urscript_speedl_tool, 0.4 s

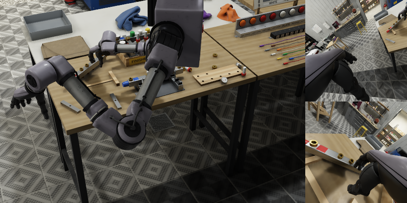R -332 1244 1972, -2 100 0, -72 -2 69, 54, tips 15 12 124, 24 81 126, 5 81 125, -11 40 66, -27 38 59. L -415 877 1091, 0 100 0, 76 0 -65, 96, tips 15 12 123, 26 -105 124, 5 -106 125, -16 -106 122, -40 -102 103. Base. Camera 1335, 0 61 79, 100 1 0

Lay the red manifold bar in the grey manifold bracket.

speedl(in_tool([0.056, 0.134, 0.008, 0.01, 0.03, -0.54]), a=5) # right
rq_move(112) # right
set_thumb([0.000, 0.000, 0.000]) # right
set_index([0.000, 0.000, 0.000]) # right
set_middle([0.000, 0.000, 0.000]) # right
set_ring([0.000, 0.000, 0.000]) # right
set_little([0.000, 0.000, 0.000]) # right
speedl(in_tool([0.000, 0.000, 0.000, 0.00, 0.00, 0.00]), a=5) # left
rq_move(0) # left
set_thumb([0.000, 0.000, 0.000]) # left
set_index([0.000, 0.000, 0.000]) # left
set_middle([0.000, 0.000, 0.000]) # left
set_ring([0.000, 0.000, 0.000]) # left
set_little([0.000, 0.000, 0.000]) # left
set_base([0.000, 0.000, 0.000])
